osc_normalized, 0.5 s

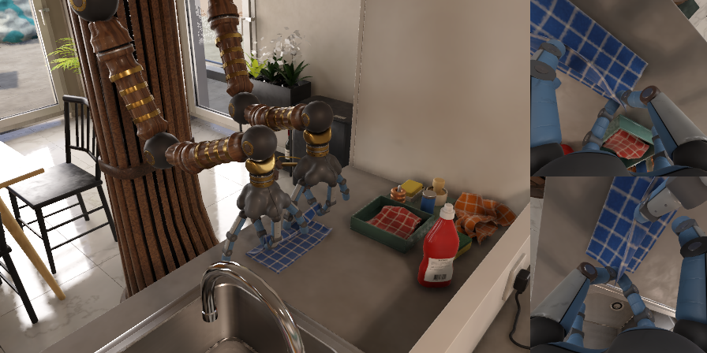R 646 -249 974, 4 0 -100, 92 -40 4, 0, tips 0 -8 176, 115 0 177, 0 7 175, -116 0 176. L 670 -37 974, 4 0 -100, -96 27 -4, 0, tips 0 7 175, 115 0 177, 0 -9 176, -115 0 177. Base. Camera 1223 -991 1686, -54 69 -48, 80 60 -3

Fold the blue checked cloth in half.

[0.112, -0.016, -0.129, 0.010, 0.145, 0.001, 1.00, 0.000, 0.000, 0.000, 0.000, 0.000, 0.000, 0.000, 0.000, 0.000, 0.000, 0.000, 0.000, 0.110, -0.016, -0.134, 0.025, 0.142, 0.026, 1.00, 0.000, 0.000, 0.000, 0.000, 0.000, 0.000, 0.000, 0.000, 0.000, 0.000, 0.000, 0.000, -0.002, 0.000, 0.000]
